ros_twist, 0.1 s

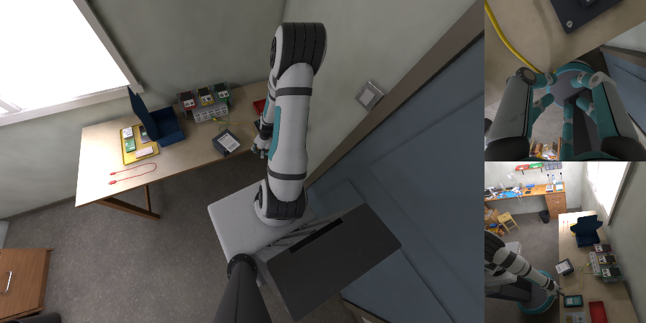R 402 -173 860, 0 0 -100, -100 -3 0, 49, tips 0 -35 146, 27 -9 146, 13 28 144, -13 28 144, -27 -9 146. Base. Camera -1 157 1692, 42 -21 -89, -44 -90 0

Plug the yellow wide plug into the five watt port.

twist: {linear: {x: 0.001, y: 0.001, z: 0.006}, angular: {x: 0.00, y: 0.00, z: 0.00}}
gripper: {position: 0.048}
thumb: {thumb_x: 0.000, thumb_y: 0.015, thumb_z: 0.003}
index: {index_x: 0.000, index_y: 0.000, index_z: 0.000}
middle: {middle_x: 0.020, middle_y: -0.034, middle_z: 0.006}
ring: {ring_x: -0.019, ring_y: -0.027, ring_z: 0.006}
little: {little_x: 0.000, little_y: 0.000, little_z: 0.000}
cmd_vel: {linear: {x: 0.000, y: 0.000}, angular: {z: 0.00}}
